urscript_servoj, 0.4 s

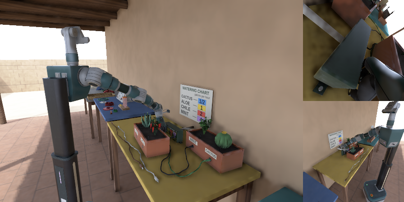R joints 58 36 -88 31 -109 84 -44, 513 -458 21, 2 13 -99, -73 -68 -10, 1, tips 17 35 106, 19 58 107, 7 45 62, -10 43 56, -22 42 51. Torso joints 892. Base. Camera -772 -872 626, 91 36 -23, 37 -93 -1
servoj([1.0117, 0.6324, -1.5400, 0.5424, -1.9043, 1.4620, -0.7682])
rq_move(252)
set_thumb([0.017, 0.035, 0.106])
set_index([0.019, 0.058, 0.107])
set_middle([0.007, 0.045, 0.062])
set_ring([-0.010, 0.043, 0.056])
set_little([-0.022, 0.042, 0.051])
set_torso([0.892])
set_base([0.000, 0.000, 0.0000])

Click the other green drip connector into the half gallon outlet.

servoj([1.0222, 0.6508, -1.5397, 0.5603, -1.9062, 1.4689, -0.7735])
rq_move(255)
set_thumb([0.021, 0.049, 0.099])
set_index([0.022, 0.044, 0.098])
set_ring([-0.010, 0.043, 0.055])
set_little([-0.021, 0.042, 0.051])
set_base([0.000, 0.000, 0.0001])
